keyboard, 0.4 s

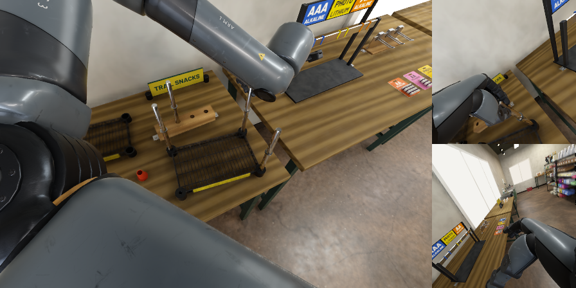R 500 232 135, -26 53 81, 95 0 31, 96, tips 17 -13 122, 29 106 123, 6 107 125, -18 107 121. L 106 404 441, 1 100 2, 42 1 -91, 6, tips 17 -36 123, 25 -59 125, 6 -59 125, -13 -40 64. Base. Camera 642, 0 85 53, 100 0 0

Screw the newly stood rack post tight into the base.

L> s2 e47 j1 x6 thumb 1 -7 -4 index 0 4 -1 middle 0 3 -2 ring 0 0 -5
